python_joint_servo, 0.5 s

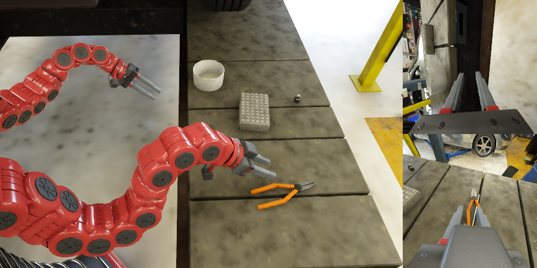R joints 21 8 8 32 5 -35 17, 625 -437 1162, 61 -44 -66, -57 -82 1, 32. L joints 2 10 13 21 65 -28 50, 685 95 1054, 45 -62 -64, -55 38 -75, 28. Torso joints 878. Camera 197 -592 1810, 47 43 -77, 68 -73 1
right.servo_j([0.361, 0.135, 0.148, 0.565, 0.081, -0.613, 0.302])
right.gripper.move(0.032)
left.servo_j([0.037, 0.178, 0.221, 0.360, 1.139, -0.491, 0.875])
left.gripper.move(0.028)
torso.move(0.878)

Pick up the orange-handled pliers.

right.servo_j([0.437, 0.093, 0.144, 0.564, 0.079, -0.572, 0.311])
